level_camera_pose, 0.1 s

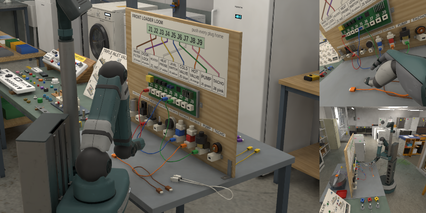R -139 880 1990, -42 45 78, 88 -1 48, 18, tips 15 24 124, 15 70 126, 6 44 75. Base. Camera 995, 0 33 94, 100 1 0
R465720748458545578588499548018t500500500i500500500m500500500 B500500500

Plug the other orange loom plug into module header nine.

R456728752452544576584498554018t500499500
